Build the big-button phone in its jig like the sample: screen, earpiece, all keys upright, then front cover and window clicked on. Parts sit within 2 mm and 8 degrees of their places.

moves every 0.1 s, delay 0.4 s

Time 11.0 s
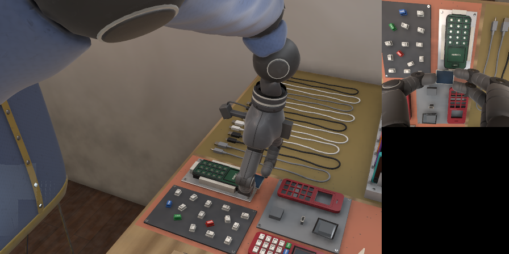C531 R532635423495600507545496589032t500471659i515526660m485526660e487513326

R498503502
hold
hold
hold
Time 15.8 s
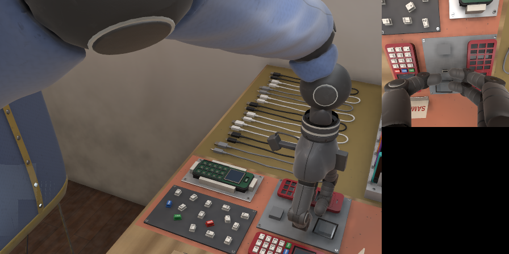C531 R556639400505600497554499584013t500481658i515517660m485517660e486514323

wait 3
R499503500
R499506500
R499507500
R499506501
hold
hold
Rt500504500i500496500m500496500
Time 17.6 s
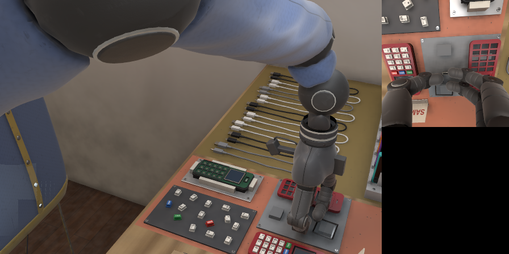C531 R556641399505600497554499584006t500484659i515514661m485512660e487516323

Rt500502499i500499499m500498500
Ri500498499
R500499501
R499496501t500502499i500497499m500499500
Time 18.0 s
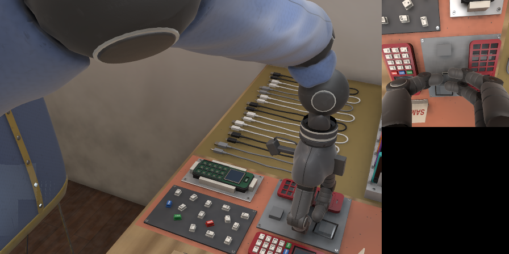C531 R556642399505600497554499584005t500484659i515514660m485509659e487516323

R499492501
R498489502
R494489508500500501500
R488490515500500503500
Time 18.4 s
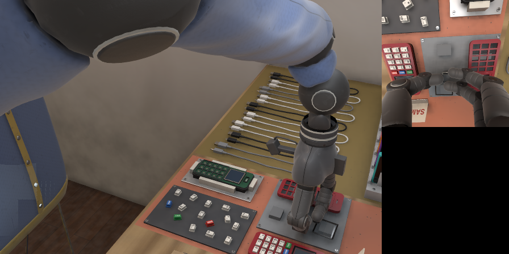C531 R556641399505600497554499584004t500485659i515515661m485507660e487515323

R481493525500500505500e502495517
R474495533500500507500e504496521
R469498539500500508500e507500524
R467500540500500509500e510504523
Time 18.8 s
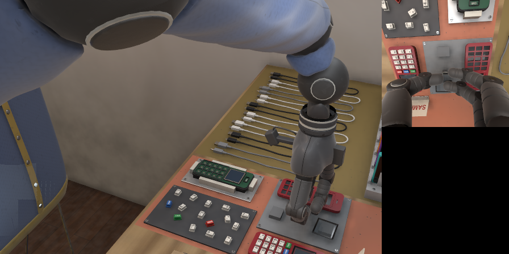C531 R555637401504600498554500584003t500485659i515515661m485506659e486513323

R469504538501500509500e510507521
R474507531501500507500
R482509522501500505500
R488509514500500504500
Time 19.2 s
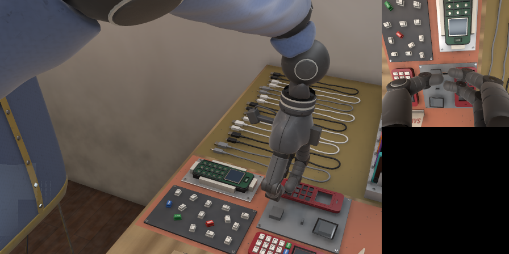C531 R544635415495600498554505584003t500485659i515515661m485506659e487512331

R494506507
hold
R499500500501500500500
hold
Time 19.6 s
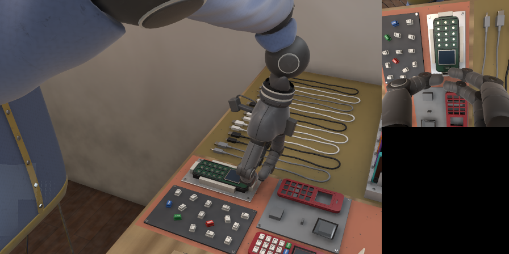C531 R534637426486599498554509584003t500485659i515515661m485506659e491515339

hold
R500501501
hold
hold
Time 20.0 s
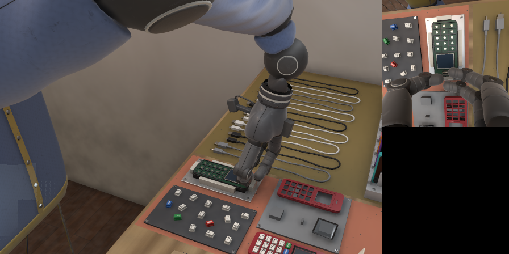C531 R533638427485599499553509584003t500485659i515515661m485506659e492516340

hold
hold
Ri500496498
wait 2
R499503500500501500500
R498505500499503500500
R498506500
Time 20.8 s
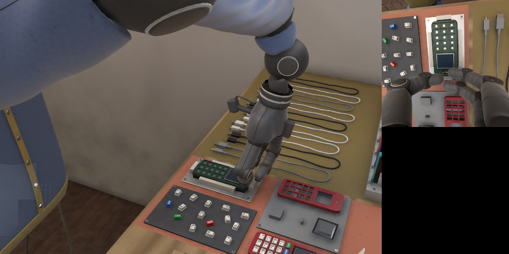C531 R533638427485599499553509584003t500485659i515514661m485506659e492516339

R499504501
hold
R500501501
hold
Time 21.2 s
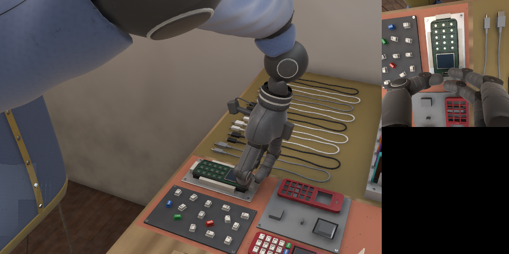C531 R533640427484599499555510583003t500485659i515514661m485506659e492517339

R500501501
R500501501
Rt500501500i500497499
Ri500499500
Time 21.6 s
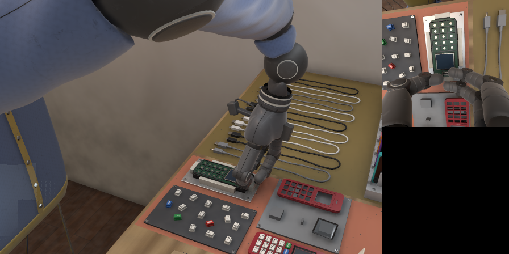C531 R533640427484599499556510583003t500484659i515514661m485506660e493518339

Rt500499500i500501500m500501500
Rt500498499i500503500m500503500
Rt500496499i500505500m500504500
Rt500498500m500504500
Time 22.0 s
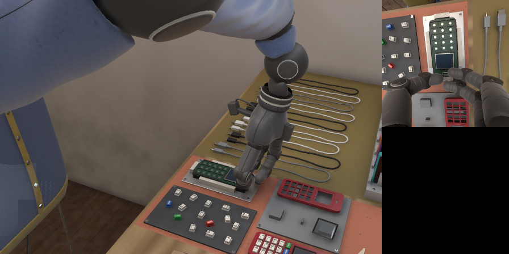C531 R533640427484599499556510583004t500484659i515514660m485506659e493518339

Rm500503500
Ri500499500m500506500
hold
hold
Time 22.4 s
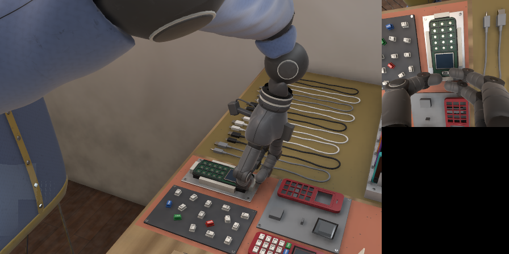C531 R533640427484599499556510583009t500481659i515517660m485509659e493518339

Rt500501500m500502501
hold
hold
R499494501
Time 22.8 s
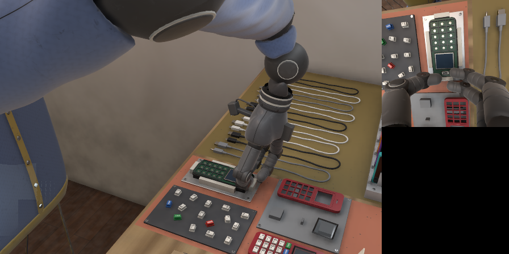C531 R533640427484599499556510583012t500481659i515517660m485515659e493518339

R499488500500500499500
R495488494500501496500t500502499i500498499m500498499
R489493486499502493500t500502500i500498500m500499500e488488481
R482496477498502490500t500502499i500498499m500498499e484485472
R477498471498503488500e481485467
R477503469497503487500i500499500m500499500
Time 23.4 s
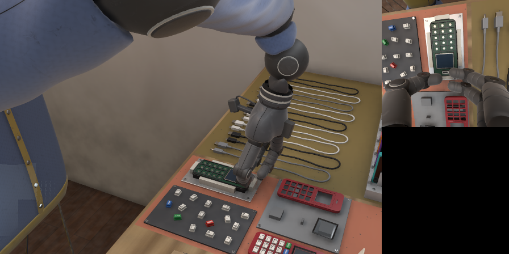C531 R533638427485599499556510583012t500482659i515517660m485516660e492516339

R479507473497503488500
R484511481498502491500t500500501m500500501
R489512487499501494500
R495509494
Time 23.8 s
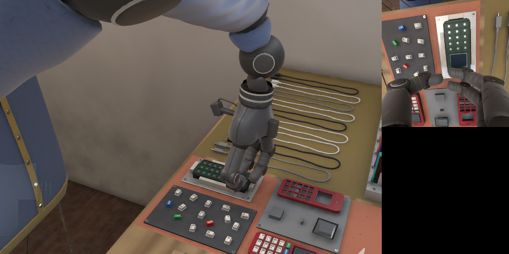C531 R527636419498600497559504581008t500484658i515515660m485514660e486511328

hold
hold
hold
hold
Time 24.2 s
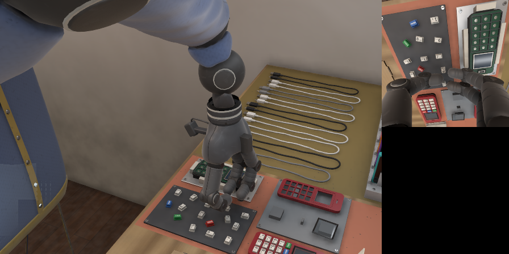C531 R521639409512599494562497579008t500484659i515514660m485514660e482510320

hold
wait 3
R499504501
R499507501
R500508501
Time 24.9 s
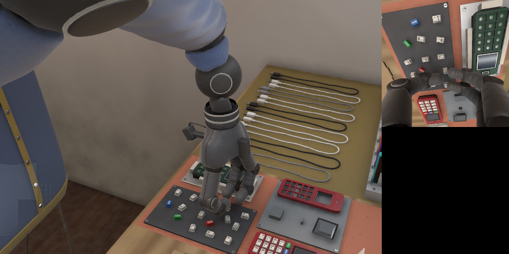C531 R521640409512599494562497579008t500484659i515514660m485514660e482510320

R500506500t500504500i500496501m500495500
Rt500505500
Rt500505500i500495500m500494500
Rt500505500i500495500m500495500
Rt500500499i500498499m500499499
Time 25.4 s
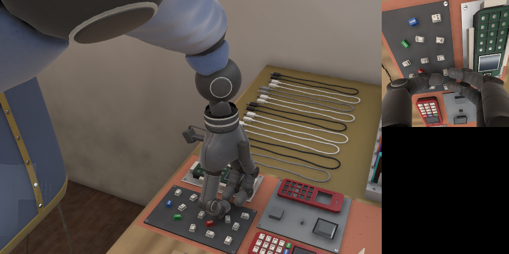C531 R521642409512599494562497579008t500484659i515514660m485514660e483511320

R499498501t500501498i500497498
R499496501i500497497e497494503
R500492501t500503498i500496498m500498499
R500489502500499500500m500498500
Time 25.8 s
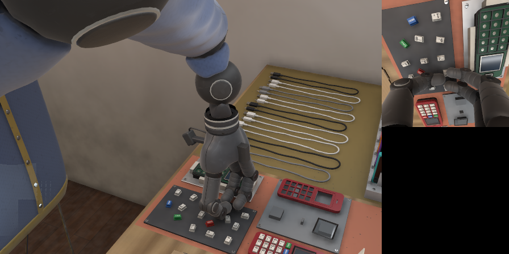C531 R521643409512599494562497579000t500488660i515511661m485508661e483512320

R499487507500492499500
R497486514500483498500
R496489523501471497500e494491503
R496493529502462497500e495494501
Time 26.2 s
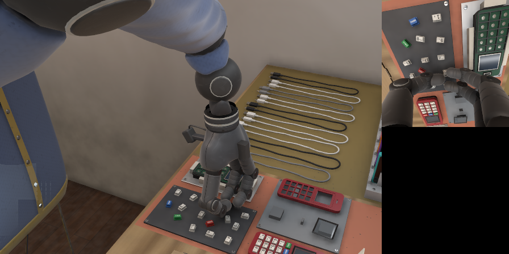C531 R521641409512599494562497579000t500488659i515511661m485508660e482510320

R495498533503454498500e499500497
R495500537504450498500e503506494
R495501538505449498500e505509493
R496501537506450499500e506511495
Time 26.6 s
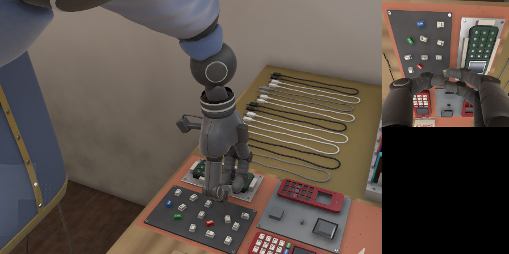C531 R520635414516599498541495591000t500488659i515511661m485507660e480506321

R497502533506455500500e507511498
R497504528505462500500
R498506521504473500500
R499506514502482500500
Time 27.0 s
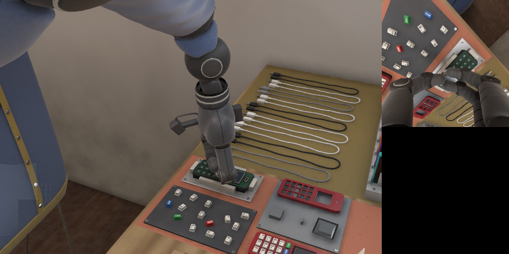C531 R518634429515598513474491596000t500488659i515511661m485507660e481507321

R499504506501491500500
R499502503501497500500
hold
hold
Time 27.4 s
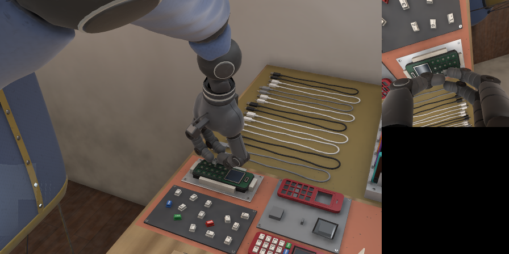C531 R517636441504597525428486568000t500488659i515511661m485507660e484511323

hold
hold
hold
hold
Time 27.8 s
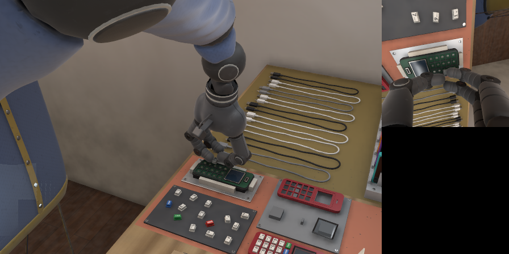C531 R517637442502596526422485561000t500488659i515511661m485507660e485512323

hold
R500504500501499504500
R500507500502498507500
R500507500502498505500
R499504500
R499502500
R500502499t500503499i500495497
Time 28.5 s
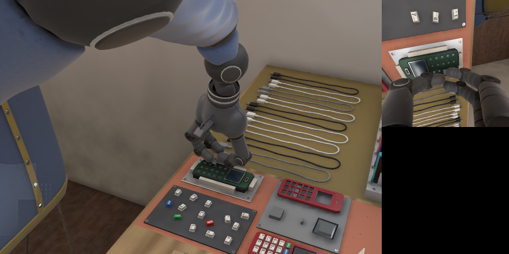C531 R517637442498596527423482561000t500488659i515511661m485507660e485513322

R500501499
Rt500502500i500496498
Rt500500499i500498499
Rt500499500i500501500m500501500
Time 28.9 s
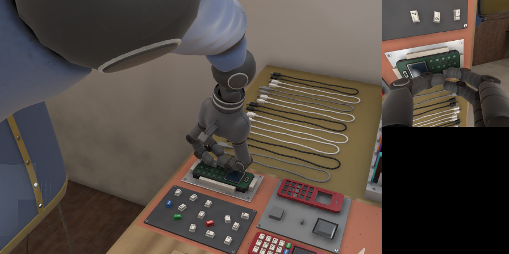C531 R517639442496596529422479559000t500488659i515511661m485507660e487516321

Rt500497499i500502500m500503500
Rt500496500i500504500m500504500
Rm500507500
Ri500502499
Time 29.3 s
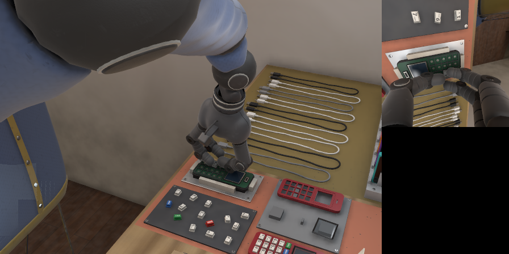C531 R517639442496596529422479559000t500488659i515511661m485507660e487516321

hold
Ri500500499
hold
hold
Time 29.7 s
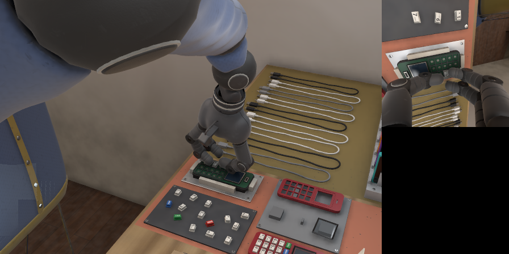C531 R517639442496596528422479559006t500485659i515515661m485512659e487516321

R500497501
R499493499
R498493491497500500500e492488499
R495495480494501501500e489483501
R493497468490501501500e486478501
R491498458488501501500e485477502
